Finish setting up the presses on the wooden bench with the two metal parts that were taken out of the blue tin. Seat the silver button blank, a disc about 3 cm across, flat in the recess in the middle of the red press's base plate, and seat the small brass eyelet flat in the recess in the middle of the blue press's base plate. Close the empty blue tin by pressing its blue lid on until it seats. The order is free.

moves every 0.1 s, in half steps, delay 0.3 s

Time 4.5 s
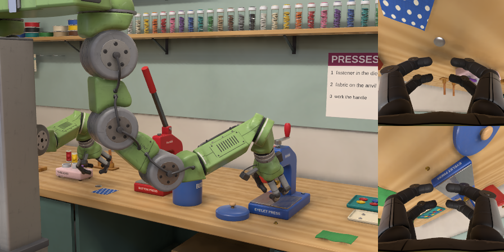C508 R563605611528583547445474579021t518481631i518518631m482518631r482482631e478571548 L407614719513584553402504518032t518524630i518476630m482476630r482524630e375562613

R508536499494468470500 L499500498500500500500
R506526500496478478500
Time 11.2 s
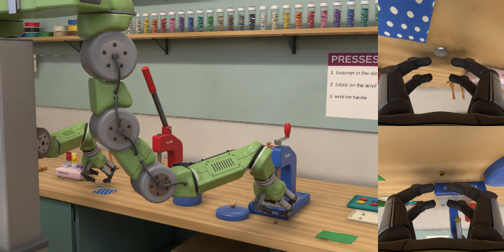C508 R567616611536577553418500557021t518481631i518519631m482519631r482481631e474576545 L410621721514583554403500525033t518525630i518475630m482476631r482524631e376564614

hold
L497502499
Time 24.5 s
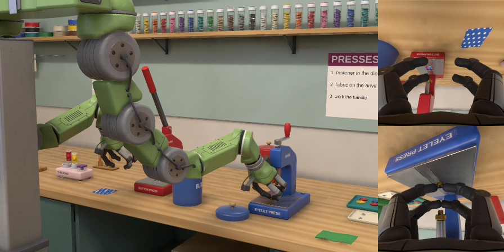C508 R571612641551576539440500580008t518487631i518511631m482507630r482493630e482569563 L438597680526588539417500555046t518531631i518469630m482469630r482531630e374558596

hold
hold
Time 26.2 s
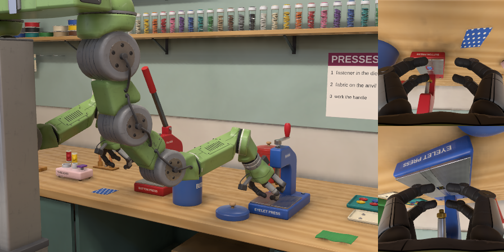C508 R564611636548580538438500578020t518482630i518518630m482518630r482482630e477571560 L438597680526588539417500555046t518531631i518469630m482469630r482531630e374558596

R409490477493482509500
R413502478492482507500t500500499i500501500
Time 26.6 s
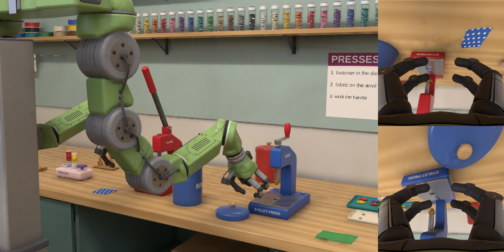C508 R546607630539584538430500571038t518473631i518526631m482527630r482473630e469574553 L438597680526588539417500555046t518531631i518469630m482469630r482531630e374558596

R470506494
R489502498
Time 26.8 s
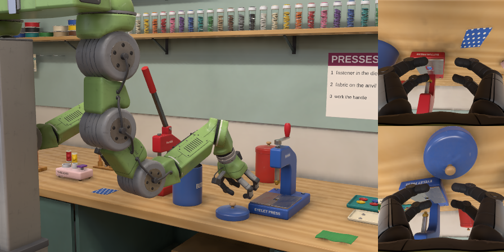C508 R539608629536585538427500568038t518473631i518527631m482527630r482473630e466575552 L438597680526588539417500555046t518531631i518469630m482469630r482531630e374558596

hold
hold
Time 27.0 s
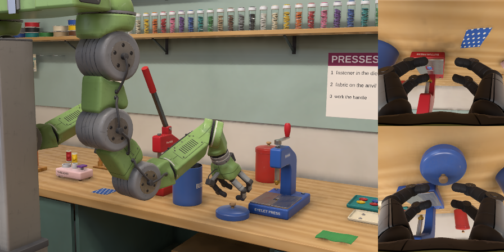C508 R534609628533586538424500565038t518473630i518527631m482527630r482473630e463576549 L437597680526588539417500555046t518531631i518469630m482469630r482531630e374558596

R508512510
R514526521
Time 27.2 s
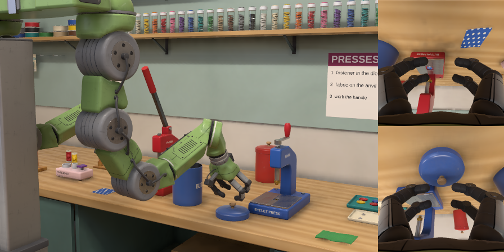C508 R534609628533586538424500565038t518473630i518527631m482527630r482473630e463576549 L438597680526588539417500555046t518531631i518469630m482469630r482531630e374558596

R513530519
R508528512500498500500
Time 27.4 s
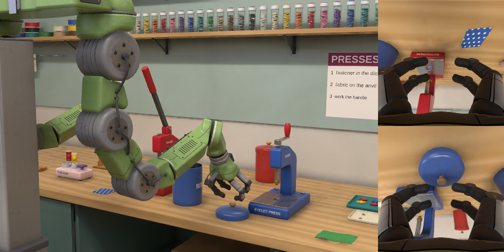C508 R534610628532587538424500565038t518473630i518527631m482527630r482473630e463576549 L438597680526588539417500555046t518531631i518469630m482469630r482531630e374558596

R504522505
R498518501
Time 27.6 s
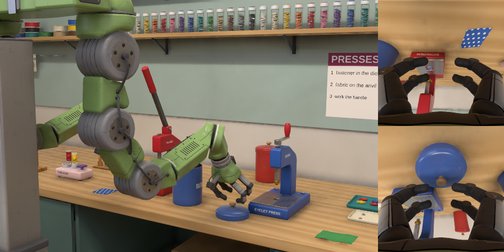C508 R536614631532587538424500565038t518473630i518527631m482527630r482473630e465576551 L438597680526588539417500555046t518531631i518469630m482469630r482531630e374558596

R497508499
hold
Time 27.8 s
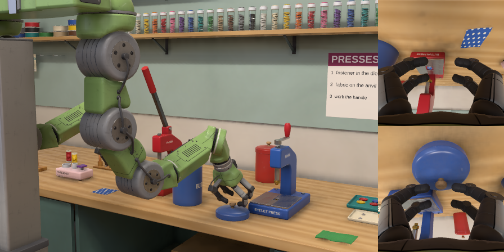C508 R537617632532587538423500564038t518473630i518527631m482527630r482473630e465576551 L438597680526588539417500555046t518531631i518469630m482469630r482531630e374558596

hold
Rt500503500i500497500m500498500r500502500
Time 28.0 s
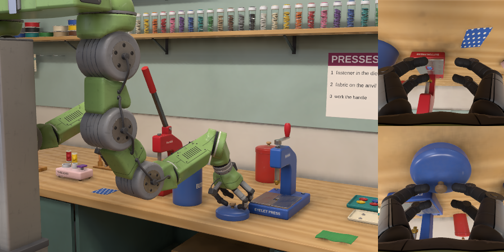C508 R537618632532587538423500564037t518473630i518526630m482527630r482473630e465576551 L438597680526588539417500555046t518531631i518469630m482469630r482531630e374558596

Rt500509500i500492500m500492500r500508500
R499500498t500512500i500488500m500488500r500512500
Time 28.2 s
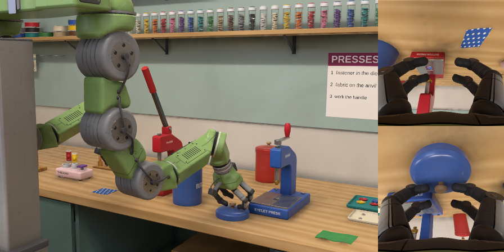C508 R536618632532587538423500564037t518473630i518526630m482527630r482473630e465576551 L437597680526588539417500555046t518531631i518469630m482469630r482531630e374558596

Ri500488500m500488500r500512500
Rt500507500i500490500m500490500r500510500
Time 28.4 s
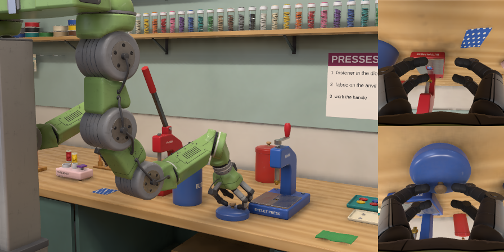C508 R536618632532587538423500564032t518476630i518524630m482525630r482475630e465576551 L438597680526588539417500555046t518531631i518469630m482469630r482531630e374558596

Rt500493500i500500501m500495500r500505500
Rt500496499i500497499m500499499r500502499
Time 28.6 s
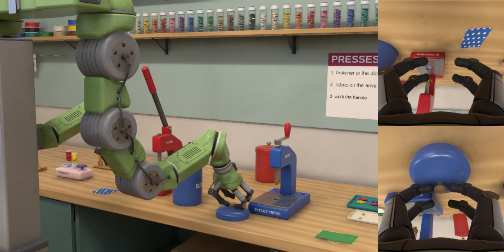C508 R537618632532587538423500564018t518483631i518517630m482517630r482483630e465576551 L438597680526588539417500555046t518531631i518469630m482469630r482531630e374558596

Rt500501497i500491495m500495496r500506496
Rt500508496i500486492m500489493r500511493
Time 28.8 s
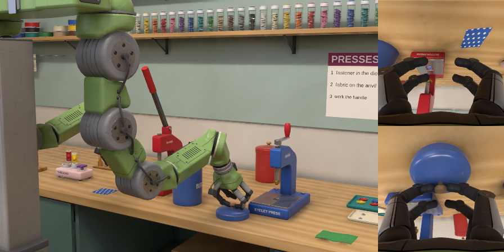C508 R536618632532587538423500564017t518483631i518516631m482513630r482487630e465576551 L437597680526588539417500555046t518531631i518469630m482469630r482531630e374558596

Rt500506498i500490495m500492496r500507496
R497494499t500506499i500491497m500495499r500505499
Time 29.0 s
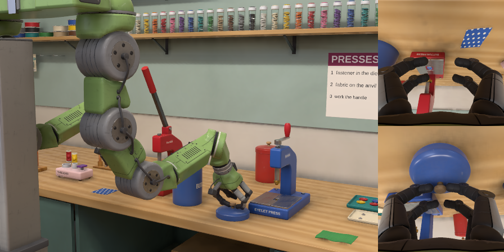C508 R536618632532587538423500564020t518479630i518515631m482513630r482488630e465576551 L437597680526588539417500555046t518531631i518469630m482469630r482531630e374558596

R494478500t500505499i500493498m500499501r500501501
R488456502500498500500
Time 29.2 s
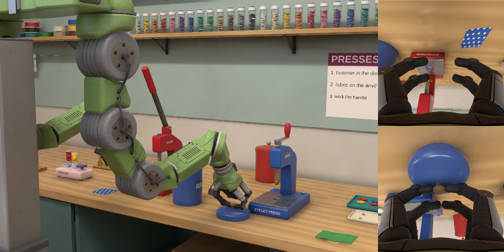C508 R537618632532587538423500564016t518481629i518513629m482507626r482494626e465576551 L438597680526588539417500555046t518531631i518469630m482469630r482531630e374558596

R479432507500496500500i500492497m500498500
R472416512500494500500i500491496r500502499
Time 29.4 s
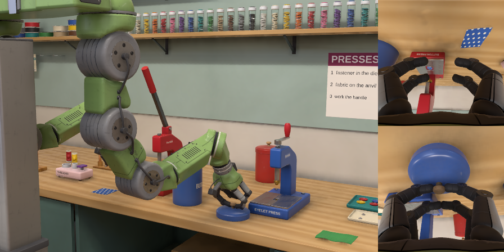C508 R536617632532587538424500564015t518482630i518513630m482507627r482494627e465576551 L438597680526588539417500555046t518531631i518469630m482469630r482531630e374558596

R469404515500492500500t500506497i500490495m500497498r500503498
R466398518500492500500i500489495m500496498r500504498
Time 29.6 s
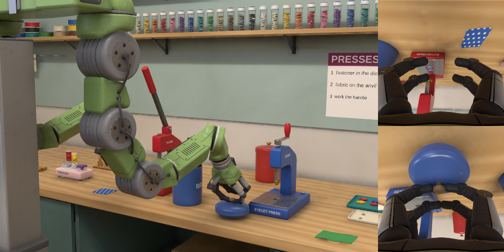C508 R534610633532587539423500563016t518482630i518513630m482507628r482493628e465575552 L438597680526588539417500555046t518531631i518469630m482469630r482531630e374558596

R461400522501492502500t500507496i500489494m500495497r500505497
R456406531501490502500t500508496i500488493m500494497r500506497
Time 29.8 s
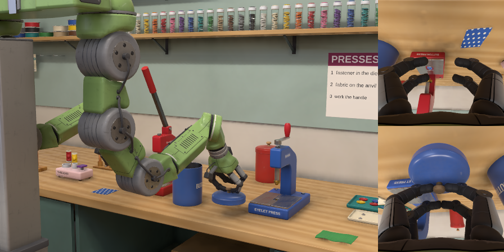C508 R532603634531587539421500562016t518482631i518513631m482507628r482493628e465574553 L438597680526588539417500555046t518531631i518469630m482469630r482531630e374558596

R448422544500488500500i500487493
R440438558498486501500
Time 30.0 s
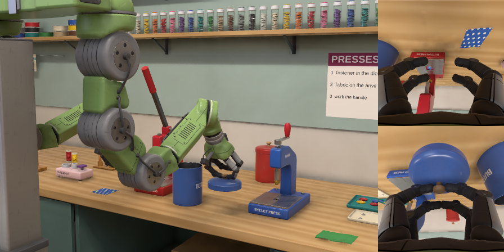C508 R528592636530586540420500560015t518482630i518513631m482506628r482494627e466572555 L438597680526588539417500555046t518531631i518469630m482469630r482531630e374558596

R434462570498484501500
R430482578500484500500
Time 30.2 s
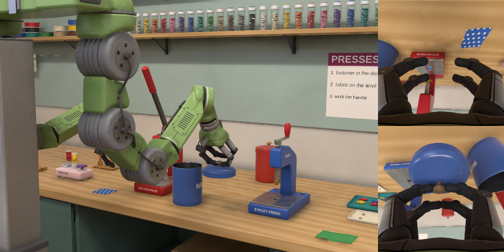C508 R522581641528586542417500556015t518482630i518513630m482506628r482494628e467567560 L438597680526588539417500555046t518531631i518469630m482469630r482531630e374558596

R431498580501486502500
R437504578503488501500i500488494m500495497r500505497
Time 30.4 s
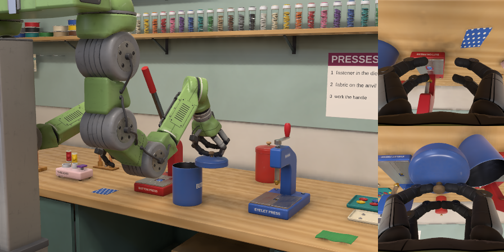C508 R515576649525587543414500551015t518482630i518513630m482506628r482494628e467564566 L438597680526588539417500555046t518531631i518469630m482469630r482531630e374558596

R446504564502488499500
R459502546500490500500
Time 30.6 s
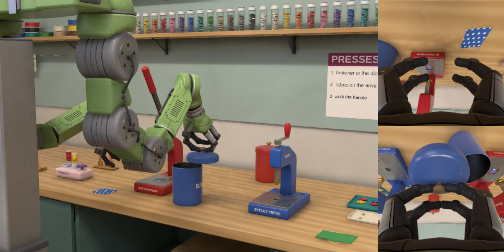C508 R508576658523587544411500546015t518482630i518513630m482506628r482494628e466562570 L438597680526588539417500555046t518531631i518469630m482469630r482531630e374558596

R476502523
Rt500505497i500492496m500498499r500502499
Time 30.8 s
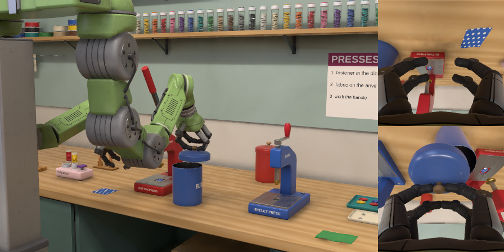C508 R502577666521587545409500542015t518482630i518513630m482506628r482494628e465561574 L437597680526588539417500555046t518531631i518469630m482469630r482531630e374558596

Rt500503499i500495498m500501501r500499501
R501496497
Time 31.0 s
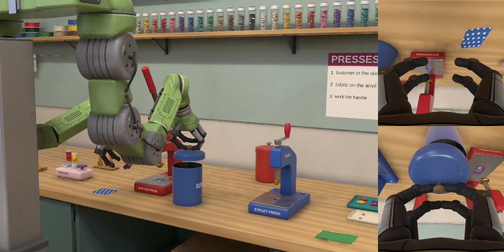C508 R499577669520587545409500541015t518482630i518513630m482506628r482494628e464560576 L437597680526588539417500555046t518531631i518469630m482469630r482531630e374558596

R501500497
R497518499t500504498
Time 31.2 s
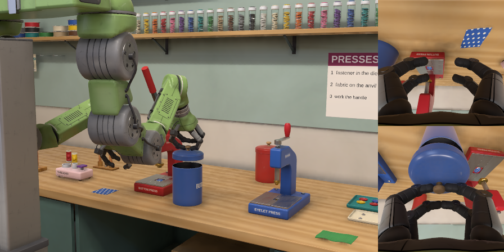C508 R499577669520587545409500541015t518481630i518513630m482507628r482494628e464560576 L437597680526588539417500555046t518531631i518469630m482469630r482531630e374558596

R496534499
R497536499
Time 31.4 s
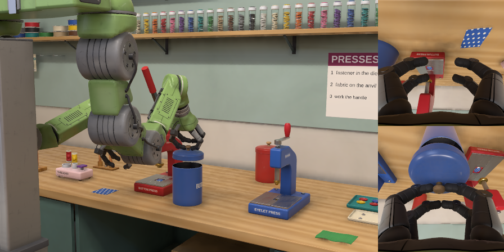C508 R499577669520587545409500541016t518481631i518513631m482507629r482493629e464560576 L437597680526588539417500555046t518531631i518469630m482469630r482531630e374558596

R499528496502500499500
R499524496
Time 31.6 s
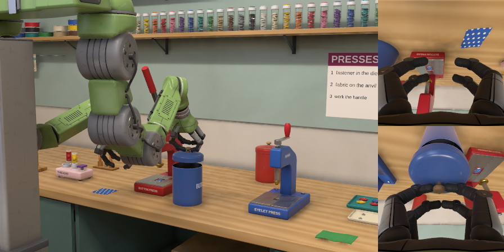C508 R498581669520587545409500541016t518481631i518513631m482507629r482493629e464562575 L437597680526588539417500555046t518531631i518469630m482469630r482531630e374558596

R499522496
R499512498
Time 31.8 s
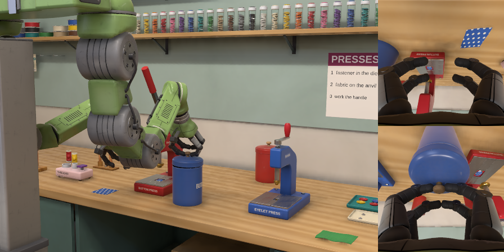C508 R498584669520587545409500541016t518481631i518513631m482507629r482493629e463562575 L437597680526588539417500555046t518531631i518469630m482469630r482531630e374558596

hold
hold
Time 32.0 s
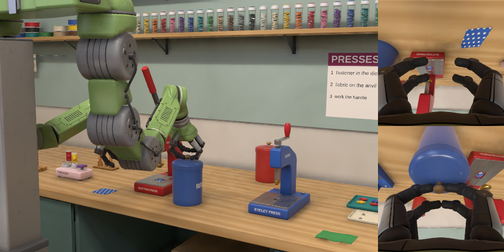C508 R498587669520587546409500541016t518481631i518513631m482507629r482493629e463564573 L437597680526588539417500555046t518531631i518469630m482469630r482531630e374558596

R499508498t500505497i500492496m500497498r500503498
R499514498t500506497i500490495m500496497r500504497 L499498498
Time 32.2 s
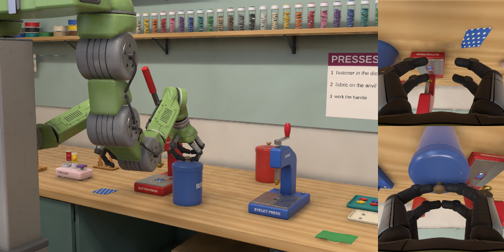C508 R498587669520586546409500541016t518481630i518513631m482507629r482493629e463564573 L437597680526588539417500555046t518531631i518469630m482469630r482531630e374558596

R501520496t500507497i500489495m500495497r500505497
R501522496t500508497i500488495m500494497r500506497
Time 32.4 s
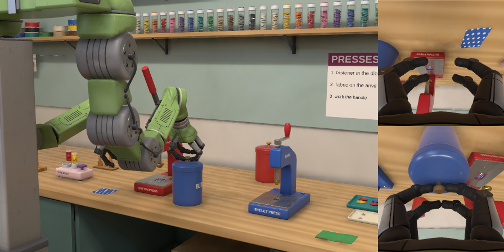C508 R498587669520586546409500541016t518481630i518513631m482507629r482493629e463564573 L437597680526588539417501555046t518531631i518469630m482469630r482531630e374558596

R501524496t500509496i500486493m500492495r500508495
R501522496t500507497i500489495m500494496r500506496
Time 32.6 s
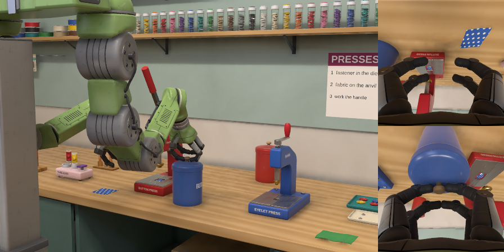C508 R498588669520586546409500541016t518482630i518513630m482506628r482494628e463564573 L437597680526588539417500555046t518531631i518469630m482469630r482531630e374558596

R501510496t500502500i500496499m500498499r500502499
R501498496t500499501i500500501m500501500r500499500
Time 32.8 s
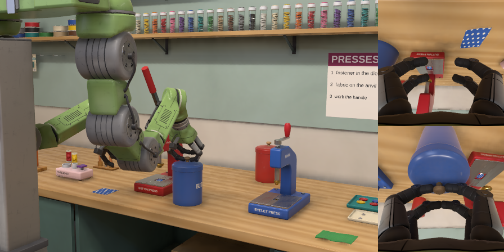C508 R498588669520586547409500541015t518482629i518513629m482506628r482494628e463564573 L437596680526588539417501555046t518531631i518469630m482469630r482531630e374558597

R501496496t500498501i500501501m500502500r500498500
Rt500497500i500502500m500502500r500498500
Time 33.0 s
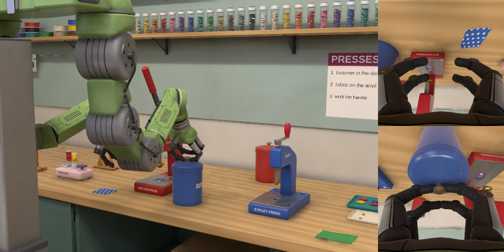C508 R498588669520587546409499541015t518482629i518513629m482506628r482494628e463564573 L437597680526588539417501555046t518531631i518469630m482469630r482531630e374558597

Rt500497500i500503500m500503500r500497500
Rt500494501i500506500m500508500r500492500
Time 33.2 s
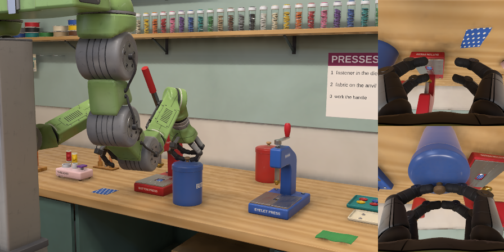C508 R498588669520587545409500541017t518481630i518514630m482507628r482493628e463564573 L437597680526588539417501555046t518531631i518469630m482469630r482531630e374558597

Rt500492502i500511500m500515502r500485502
Rt500495501i500512500m500514502r500486502
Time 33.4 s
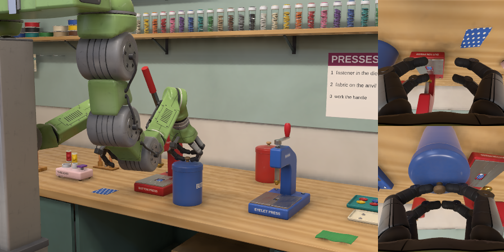C508 R498588669520587546409500541020t518479629i518516630m482508628r482492628e463564573 L437597680526588539417500555046t518531631i518469630m482469630r482531630e374558596

R499498498t500497502i500506501m500510502r500490502
Rr500495501
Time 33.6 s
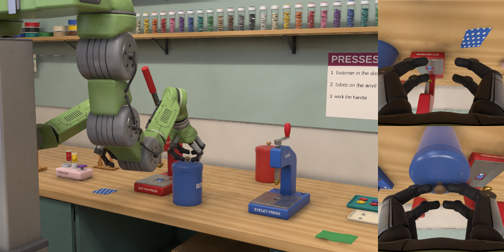C508 R498588669520587546409500541028t518476630i518520630m482514628r482486628e463564573 L437597680526588539417500555046t518531631i518469630m482469630r482531630e374558596

hold
Rt500499500i500499500m500501501
